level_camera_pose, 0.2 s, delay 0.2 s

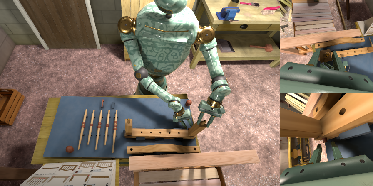R 376 1007 331, 56 63 -53, -75 66 -2, 32. L 377 783 273, -20 80 -56, -94 0 34, 40. Base. Camera 1064, 4 86 50, 100 -4 0
R594752333556563447425566498032 L594696318480580444406500534040 B500500500

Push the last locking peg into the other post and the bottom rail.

R593749335 L596688324480579442406501534040
